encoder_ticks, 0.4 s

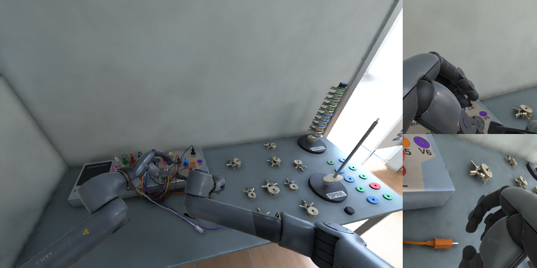R joints 41 23 -68 95 11 -100 107, 543 -30 53, 0 -1 -100, 81 -59 0, 8, tips 17 29 108, 25 63 109, 6 44 75, -13 40 67. L joints -4 52 -24 135 14 -33 76, 519 122 232, 32 -67 -67, -93 -11 -34, 22, tips 16 -28 124, 25 -66 125, 6 -67 124, -13 -40 66. Torso joints 619. Base. Camera 137 3 668, 80 2 -61, 3 -100 0
2517,2314,1273,3134,2173,912,3266,8,17,29,108,25,63,109,6,44,75,-13,40,67,2000,2641,1776,3578,2212,1675,2909,22,16,-28,124,25,-66,125,6,-67,124,-13,-40,66,619,0,0,2048

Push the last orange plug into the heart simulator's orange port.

2518,2323,1252,3114,2170,972,3242,8,17,29,108,25,63,109,6,44,75,-13,40,66,1993,2651,1785,3584,2220,1679,2909,22,17,-28,124,25,-66,124,6,-66,124,-13,-40,66,619,0,0,2048
